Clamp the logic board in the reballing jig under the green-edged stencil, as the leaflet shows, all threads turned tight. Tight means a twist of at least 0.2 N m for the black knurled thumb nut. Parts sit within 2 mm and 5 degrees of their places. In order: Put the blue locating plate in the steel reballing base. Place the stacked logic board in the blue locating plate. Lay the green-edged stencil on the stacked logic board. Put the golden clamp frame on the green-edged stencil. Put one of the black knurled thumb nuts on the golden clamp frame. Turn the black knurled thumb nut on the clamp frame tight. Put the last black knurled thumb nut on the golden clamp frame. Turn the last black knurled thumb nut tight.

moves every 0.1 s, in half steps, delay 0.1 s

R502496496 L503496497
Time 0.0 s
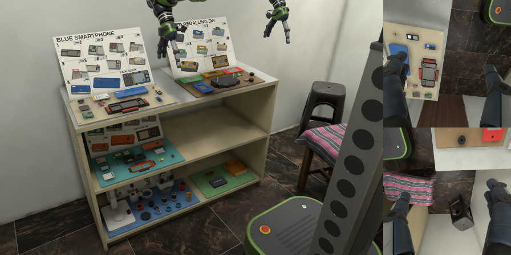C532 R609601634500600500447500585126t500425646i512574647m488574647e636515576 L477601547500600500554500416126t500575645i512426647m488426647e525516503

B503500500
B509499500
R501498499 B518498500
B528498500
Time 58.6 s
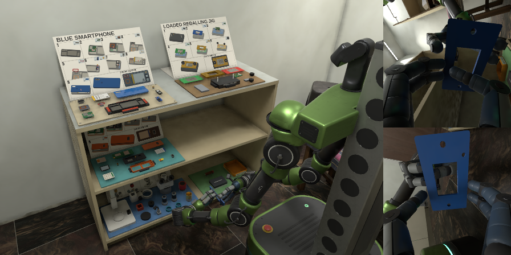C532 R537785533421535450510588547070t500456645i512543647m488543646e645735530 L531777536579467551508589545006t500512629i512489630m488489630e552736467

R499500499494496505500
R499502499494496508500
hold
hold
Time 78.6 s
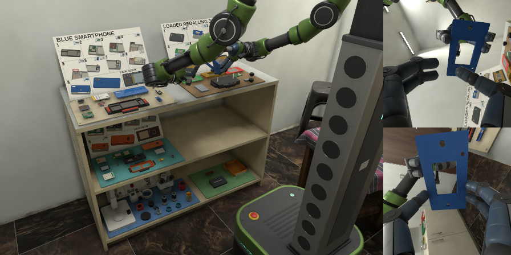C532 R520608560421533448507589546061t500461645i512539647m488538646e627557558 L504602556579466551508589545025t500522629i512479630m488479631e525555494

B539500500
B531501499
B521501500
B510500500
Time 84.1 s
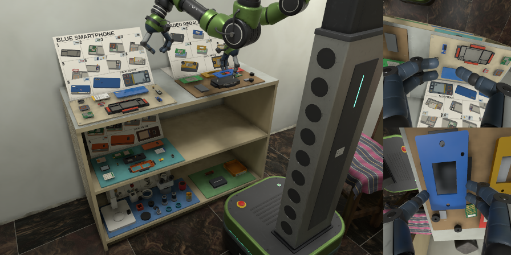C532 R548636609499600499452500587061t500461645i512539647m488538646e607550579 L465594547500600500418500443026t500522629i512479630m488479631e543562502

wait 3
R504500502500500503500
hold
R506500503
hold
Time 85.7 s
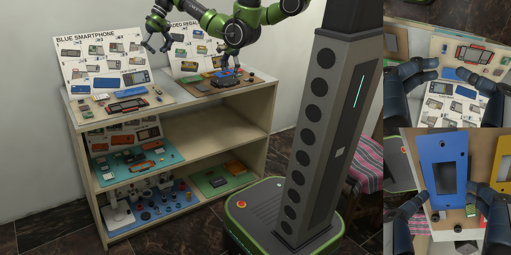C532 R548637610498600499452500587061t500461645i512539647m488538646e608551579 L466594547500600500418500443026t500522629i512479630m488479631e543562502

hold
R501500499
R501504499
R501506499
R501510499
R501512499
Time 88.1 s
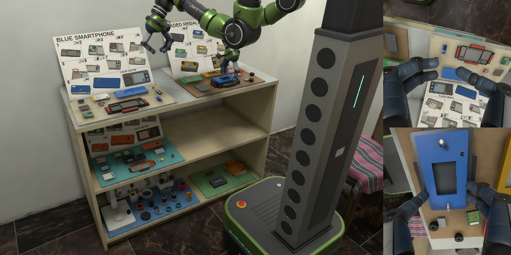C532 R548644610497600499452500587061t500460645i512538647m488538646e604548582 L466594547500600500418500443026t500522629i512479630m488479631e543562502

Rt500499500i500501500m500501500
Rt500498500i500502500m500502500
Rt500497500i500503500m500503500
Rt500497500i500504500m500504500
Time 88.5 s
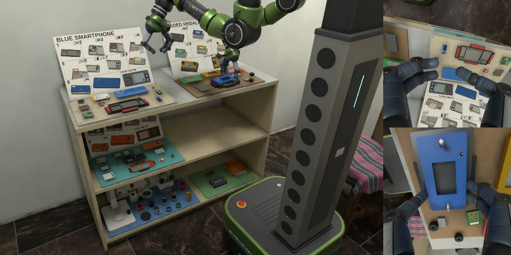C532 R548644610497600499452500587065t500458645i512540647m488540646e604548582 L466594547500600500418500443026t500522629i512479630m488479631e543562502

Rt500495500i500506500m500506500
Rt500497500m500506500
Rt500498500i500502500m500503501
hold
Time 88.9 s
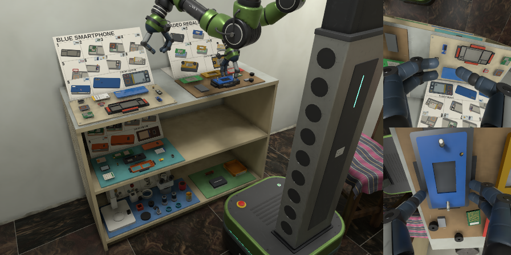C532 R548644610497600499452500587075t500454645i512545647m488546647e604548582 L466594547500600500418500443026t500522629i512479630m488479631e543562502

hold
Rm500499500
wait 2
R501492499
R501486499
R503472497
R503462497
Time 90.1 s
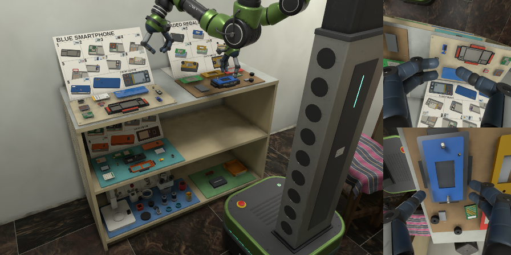C532 R548637610497600499452500587075t500454645i512545647m488545647e607550579 L466594547500600500418500443026t500522629i512479630m488479631e543562502

hold
hold
hold
Rt500495501i500504501m500504501
Rt500486502i500514502m500513502
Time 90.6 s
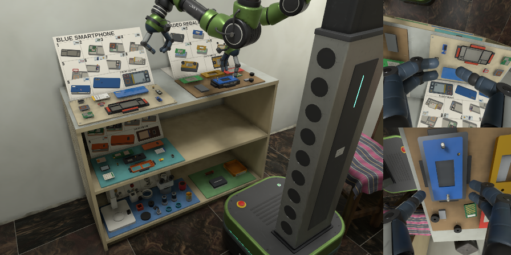C532 R548637610497600499452500587076t500453646i512546647m488546647e608550579 L466594547500600500418500443026t500522629i512479630m488479631e543562502

Rt500480502i500522501m500522501
Rt500477499i500523499m500523499
Rm500516498
hold
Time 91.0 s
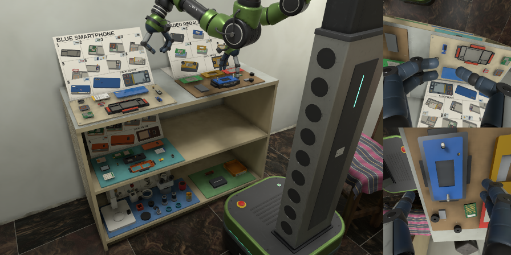C532 R548637610497600499452500587126t500426646i512572647m488573647e607550579 L466594547500600500418500443026t500522629i512479630m488479631e543562502

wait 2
Lt500501501i500499501
Lt500507506i500494506m500494505
Lt500523515i500478515m500478514
Lt500541516i500459516m500459516
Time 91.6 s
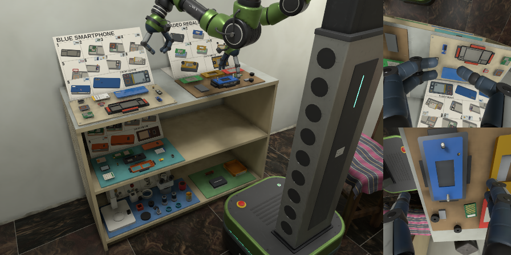C532 R548637610497600499452500587126t500425646i512573647m488574647e607550579 L466594547500600500418500443042t500530637i512472638m488472638e543562502

Lt500541510i500455509m500455509
hold
Lt500515498i500485498m500485498
hold
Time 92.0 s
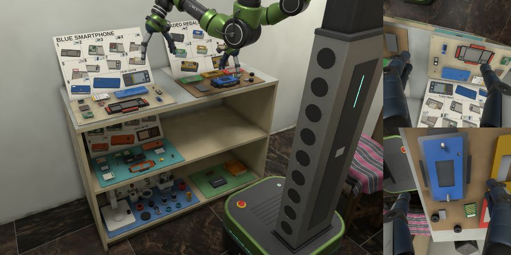C532 R548637610497600499452500587126t500425646i512573647m488574647e607550579 L466594547500600500418500443126t500573646i512427647m488427647e543562502

hold
R504498502500506500500t500504500i500497500m500496500 L503506500t500496500i500504500m500504500
R505500506500514500500t500512500i500489500m500488500 L503516500t500488500i500512500m500512500
R512502519500532500500 L501542499497494497500t500488500
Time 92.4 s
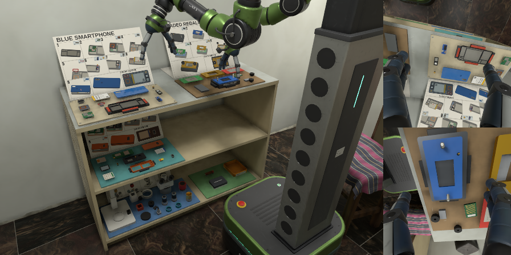C532 R548637610498600499454500589121t500430646i512569647m488568647e608551580 L465595547500600500418500443120t500569646i512432647m488432647e543562502

R522506532500554500500t500511499i500490499m500490499 L501568499496486496500t500489499i500510499m500510499
R530508546499576499500t500511499i500490499m500490499 L501586499500464500500t500489499i500510499m500511499
R534510556499592499500t500511500i500490500m500489500 L504590499505442506500t500488500i500511500m500511500
R538510561500600497500t500512500i500489500m500488500 L506572497515420516500t500487500i500512500m500512500
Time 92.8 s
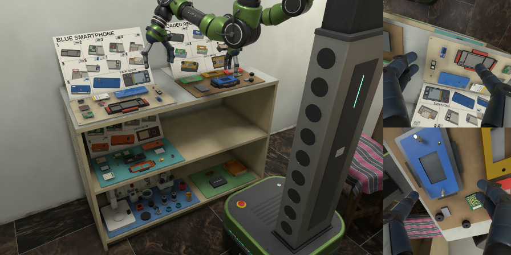C532 R552638617498600499489500599093t500445645i512555647m488554646e612552582 L465608547501600500428501430091t500554645i512446646m488446646e542562503

R539510562500604497500t500513497i500488499m500488498 L507548496523406525500t500487500i500512500m500513500
R539510562500604497500t500512493i500489495m500488493 L506518495530398529500t500488500i500512500m500512500
R538510561500602500500t500512489i500488489m500487487 L506492495537394528500t500488500i500512500m500512500
R538512561501596499500t500505502i500492491m500495493 L504460496547394527500t500488500i500512500m500512500
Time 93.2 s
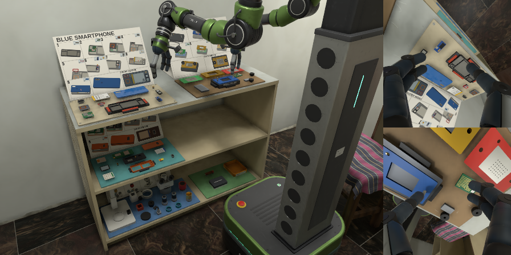C532 R557640627500600500546500589064t500458639i512540642m488538640e620554582 L466613547483598512474507404062t500539645i512460647m488460646e544563501

R532510552501584499500i500496493m500496493 L506432495556398527500t500490500i500512500m500512500
R524506538501562499500t500498503i500501500m500501500 L506412495563406526500t500495500i500505500m500505500
R515502522501540501500t500508494i500499502m500498500 L506408495563418523500t500497500i500505500m500505500
R508500509t500503496i500498497m500499498 L504424493549440517500t500497500i500502500m500502500
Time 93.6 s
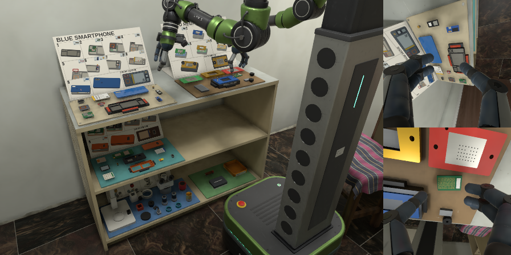C532 R562641634501600499577500564059t500460641i512537637m488535635e624556581 L466601547458587527523539411043t500530645i512469647m488470647e551563495

Rt500504493i500497495m500498497 L503448494532462508500t500493498i500505499m500505499
Rt500503493 L501472499517480503500t500498500i500502500m500502500
Rt500503495i500501500m500501500 Lt500501500
Rt500503500i500497499m500497499 Lt500503501m500499500
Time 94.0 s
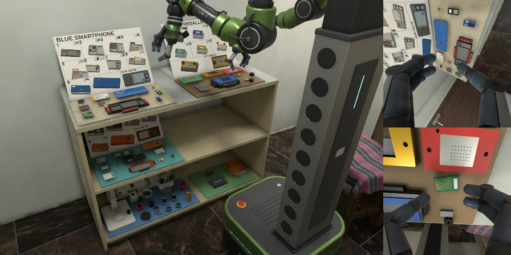C532 R562641635500600500579500561051t500465633i512534633m488533633e625556581 L466594547450581531536552422037t500526645i512473646m488473646e553563493

Rt500501498i500500499m500500499 L501498499m500499500
Ri500500499
Rm500501500
hold
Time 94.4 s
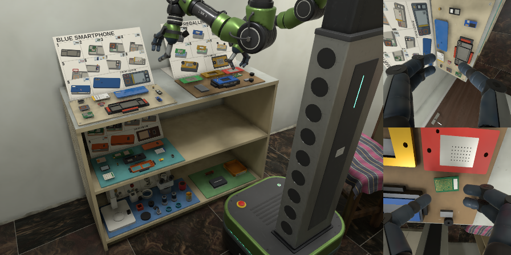C532 R562641635500600500579500562050t500466631i512533632m488533632e625556581 L466594547450581531536552422039t500528645i512472647m488473646e553563493

R501500499 L501500499
R501508499e497508503 L501508499e499510501
R501522499e499522501 L501522499e499524501
R501532499e499534501 L501534499e499536501
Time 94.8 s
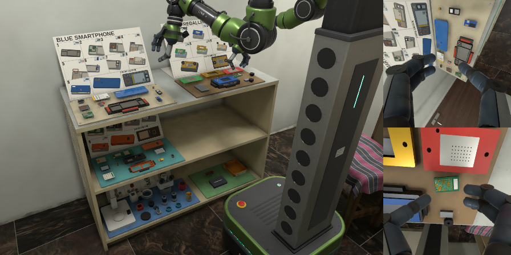C532 R562644635500600500579500562050t500466631i512533632m488533632e625558581 L466596547450581531536552422039t500528645i512472647m488473646e554565493

R501532499e499534501 L501532499e497536503
L501520499
hold
R501502499
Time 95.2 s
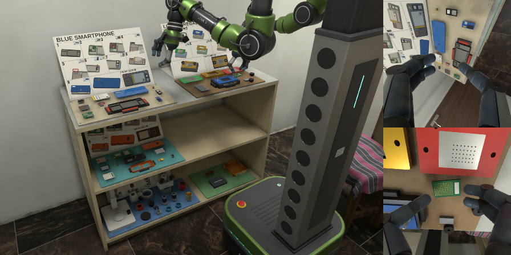C532 R562647635500600500579500562050t500466631i512533632m488533632e625562580 L466600547450581531536552422039t500528645i512472647m488473646e553569493

hold
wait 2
R500500500
R501502501500502500500
R501504501
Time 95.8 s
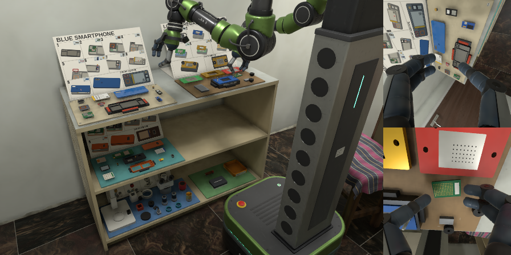C532 R562647635500600500579500562050t500466631i512533632m488533632e625562581 L466600547450581531536552422039t500528645i512472647m488473646e554569493

R501508501
R501510499
R501512499
R501512499
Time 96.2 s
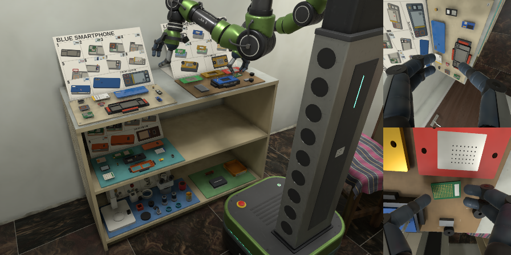C532 R562649635500600500579500561050t500466631i512533632m488533632e624562581 L466600547450581531536552422039t500528645i512472647m488473646e554569493

R500512500
R501514499
R501514499
R501512499
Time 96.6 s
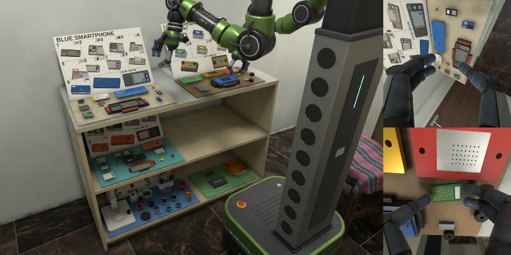C532 R562651635500600500579500561050t500466631i512533632m488533632e624561582 L466600547450581531536552422039t500528645i512472647m488473646e554569493

R501512499
R501510499
R501498499
Rt500499501
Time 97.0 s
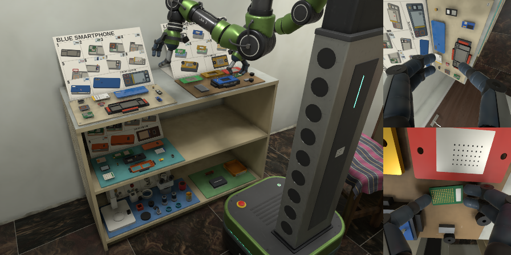C532 R562652635500600500579500561050t500466630i512533632m488533632e623561583 L466600547450581531536552422039t500528645i512472647m488473646e554569493

hold
Rt500499501
hold
hold
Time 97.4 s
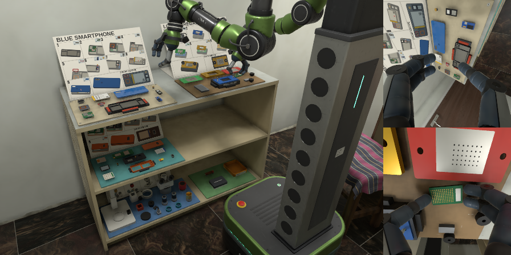C532 R562652635500600500579500561050t500466631i512533632m488533632e623561583 L466600547450581531536552422039t500528645i512472647m488473646e554569493

hold
R501500499
R501502499
hold
hold
Rt500498501
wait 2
Rt500508499i500491499m500492499
Rt500501500i500499500m500499500
Rt500503499i500498500m500499500
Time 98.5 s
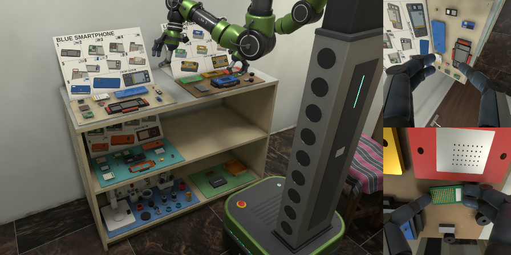C532 R562652635500600500579500561044t500468631i512529632m488530632e623561583 L466600547450581531536552422039t500528645i512472647m488473646e553569493

hold
Rt500503497i500499498m500498498
hold
Rt500505498i500496498m500496498
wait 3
R501498499500502500500
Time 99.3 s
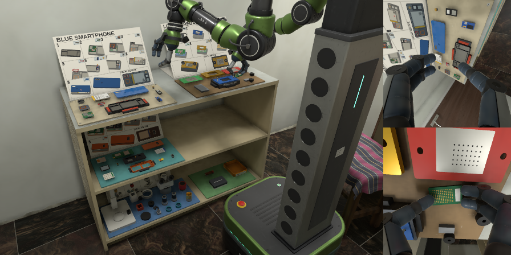C532 R562652635500600500579500561040t500472628i512528630m488529630e623561583 L466600547450581531536552422039t500528645i512472647m488473646e554569493

R502498496500508500500
R503496492500520500500
R503496486501532499500
R505498482501542499500
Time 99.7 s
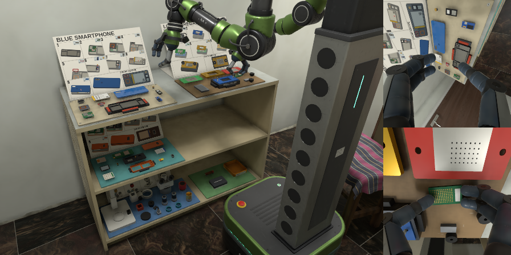C532 R562652634500600500586500551040t500471629i512528630m488528630e625562580 L466600547450581531536552422039t500528645i512472647m488473646e554569493

R505498479500548500500
R505498479500552500500
R506498478500552500500
R505498479501550501500
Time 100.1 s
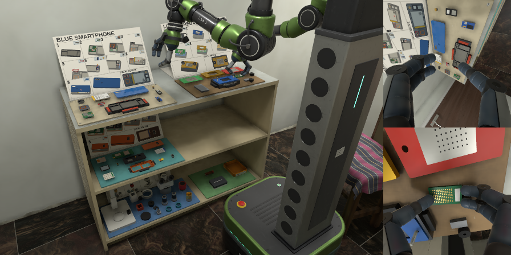C532 R563652631501600500596499528040t500471629i512528630m488528630e630565573 L466600547450581531536552422039t500528645i512472647m488473646e554569493

R503498480501546501500
R503498486501534501500
R503498489500522500500
R503500494500512500500
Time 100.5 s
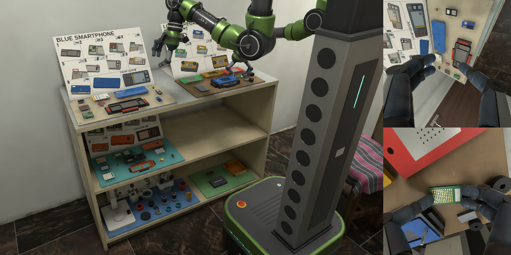C532 R563652628501600500600499506040t500471629i512528630m488528630e633567568 L466600547450581531536552422039t500528645i512472647m488473646e553569493

R502500496
hold
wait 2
R501496499t500502500i500499500m500499500
Rt500499500i500499500m500499500
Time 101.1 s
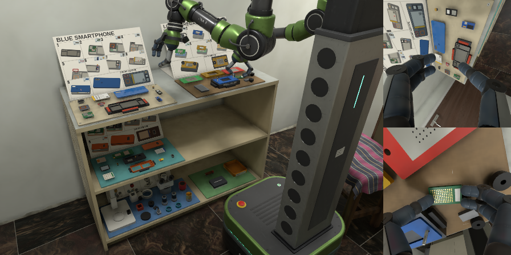C532 R563652628501600500600499505040t500471629i512528630m488528630e634567567 L466600547450581531536552422039t500528645i512472647m488473646e553569493

R503496500t500498500i500502500m500502500
Rt500497500i500503500m500503500
Rt500496502i500505502m500505502
Rt500496502
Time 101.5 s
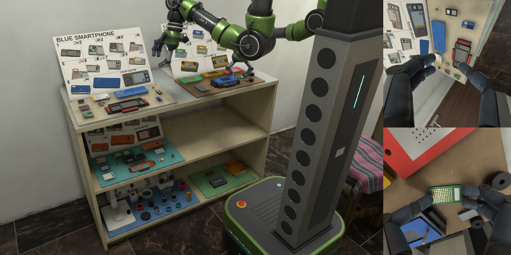C532 R563652628501600500600499505047t500468630i512532631m488532631e634567567 L466600547450581531536552422039t500528645i512472647m488473646e553569493

hold
hold
R501490499t500505499i500495499m500495499 L501506499503496497500
R501480499500498500500 L501516499506488492500
R501464499500488500500t500504499 L501542499513468482500
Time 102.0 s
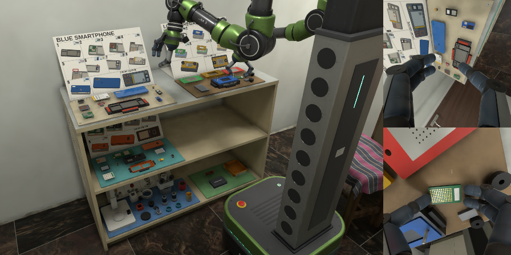C532 R563651628501600500600499505045t500468630i512531632m488531632e634567567 L466601547450581531537552423039t500528645i512472647m488473646e553569493

R501456499500474500500i500499499m500499499 L500568500522450471500
R501462499500450500500t500503499i500498499m500498499 L500586500528430463500
R501476499500426500500t500501500i500499500m500499500 L500590500534418457500
R501488499500408500500t500502499i500498499m500498499 L501572499534410454500
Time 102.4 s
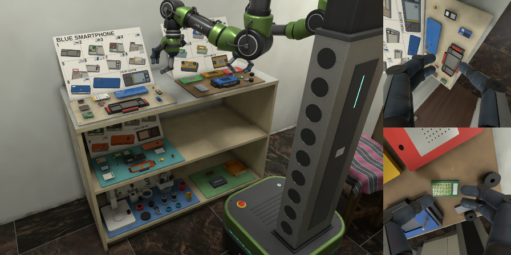C532 R563645628501600500598499522039t500472629i512528630m488528631e633567568 L466612547455585527565552445039t500528645i512472647m488472646e550569495

R501494499500398500500t500501500i500499500m500499500 L501546499533406456500
R501496499499394501500t500501500 L500516497530404456500
R501496499499394501500t500500501 L500490497528402457500
R501498499497394500500t500499500 L501458499525400457500
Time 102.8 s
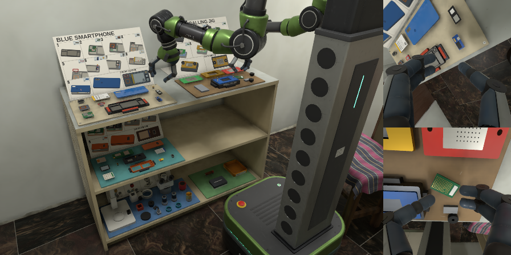C532 R564644628500600501565499576036t500473629i512527630m488527630e627564576 L466619547465591521593536504039t500528645i512472647m488472646e546569496

R503498497497394500500 L501428499523400460500
R503502497499400499500 L500408500520404462500
R503506497499412499500 L501406499517414468500
R501510499499436499500 L503424500511436476500
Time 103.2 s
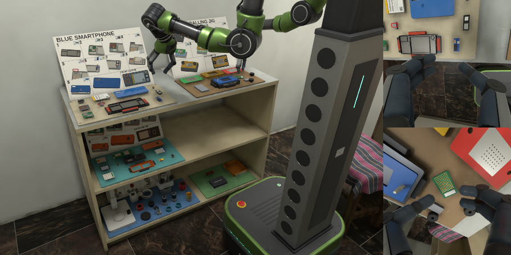C532 R564645628500600501520499598037t500472629i512527630m488527630e620559583 L465608547473595516585515551039t500528645i512472647m488472646e544568497

R501512499499458499500 L504448499508458485500
R501508499500478500500
L501486499
L501494499500496500500
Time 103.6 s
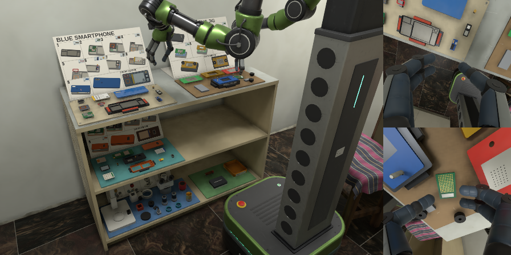C532 R564647628500600500495500600037t500472629i512527630m488527630e616557586 L466600547478597514571506570039t500528645i512472647m488472646e543568497

hold
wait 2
R503500500
R504502499
R504504499
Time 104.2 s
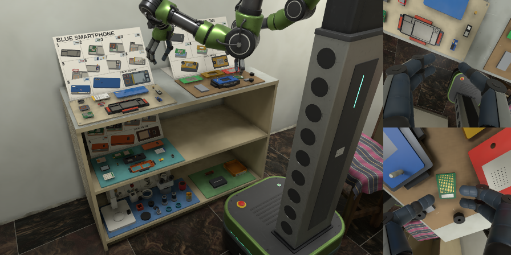C532 R564647628500600500495500600037t500472629i512527630m488527630e616557586 L466600547478597513570506571039t500528645i512472647m488472646e543568497

R504508499
R501510499
R501512499
R501512499
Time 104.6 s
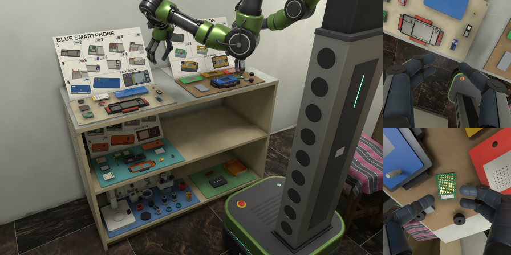C532 R564648628500600500495500600037t500472629i512527630m488527630e616557587 L466600547478597514570506571039t500528645i512472647m488472646e543568497

R501512499
R503510500
R503510500
R503510500
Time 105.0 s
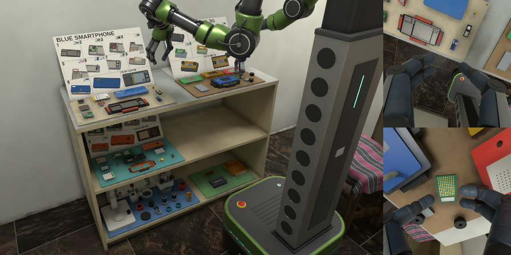C532 R564651628500600500495500600037t500472629i512527630m488527630e615556588 L466600547478597514570506571039t500528645i512472647m488472646e543568497

R501512499
R501512499
R501512499
R501510499
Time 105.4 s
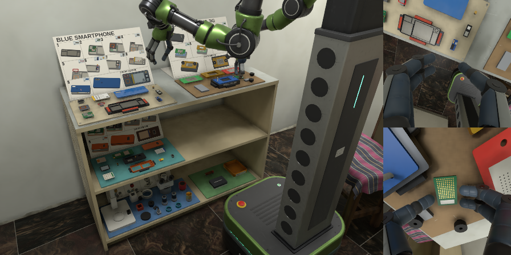C532 R564653628500600500495500600037t500472629i512527630m488527630e614555589 L466600547478597514570506571039t500528645i512472647m488472646e543568497

R501498499
Rt500500501
hold
Rt500500501
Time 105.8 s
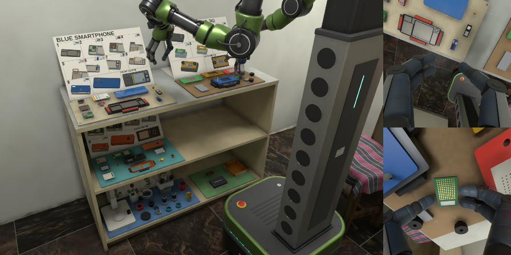C532 R564653628500600500495500600037t500472629i512527630m488527630e614555589 L466600547478597514570506571039t500528645i512472647m488472646e543568497

hold
Rt500500501
Rt500501500m500499500
Rt500505500i500495500m500495500
hold
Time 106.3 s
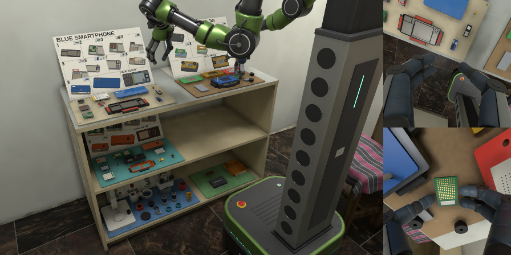C532 R564652628500600500495500600035t500473630i512526630m488525630e614555589 L466600547478597514570506571039t500528645i512472647m488472646e543568497

Rt500505500i500495500m500495500
Rt500505500i500495500m500495500
Rt500505500i500495500m500495500
Rt500501500i500499500m500499500
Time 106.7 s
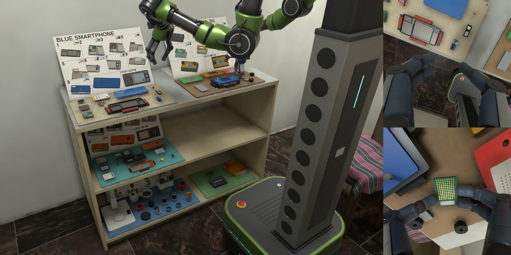C532 R564652628500600500495500600024t500479630i512521631m488520631e614555589 L466600547478597514570506571039t500528645i512472647m488472646e543568497

Rt500502498i500499499m500499499
Rt500503498i500498498m500498498
Ri500497499m500497499
Rt500503499
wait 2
R501492499 L501498499497494494500
R501480499500498503500 L500498500495482486500
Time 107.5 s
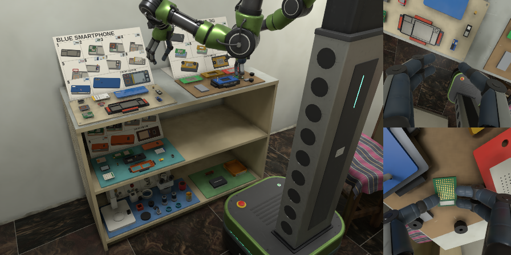C532 R564652628500600500495500600023t500480629i512520631m488520631e614555589 L466600547478597513570506571039t500528645i512472647m488472646e543568497

R500454497508490509500 L500498500494458476500
R499432493515478516500 L500498500493432469500
R495428486523452519500 L500498500495408469500
R491436478529426519500 L500496500495394472500
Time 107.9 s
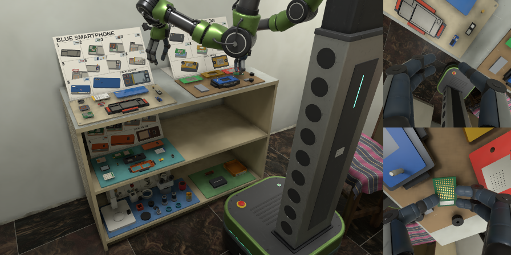C532 R563644628493600506484492598023t500480629i512520631m488520631e621561580 L465600547491599504544500590039t500528645i512472647m488472646e540568498

R485458475532406514500 L501498501492386477500
R481478474531396507500 L501498501491384481500
R478492474527392497500 L500498503488388484500
R478498474522390488500 L501498504489398488500
